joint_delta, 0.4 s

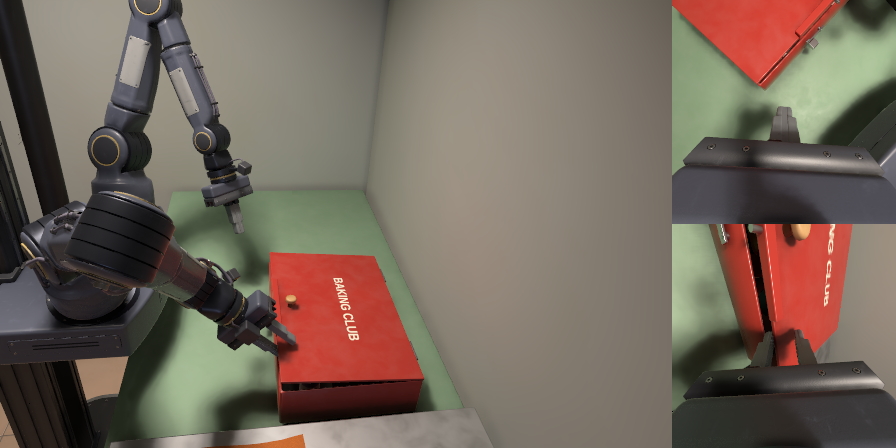R joints 50 45 35 142 -164 52 32, 417 -244 124, 71 1 -71, 71 0 71, 30. L joints -19 19 -7 140 -17 7 -25, 333 92 188, 25 -32 -91, -78 -62 0, 0. Torso joints 577. Base. Camera 356 -936 815, 18 84 -51, 98 -17 7

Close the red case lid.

R541535530506497526462499 L500503499500499496500500 T501 B500500500
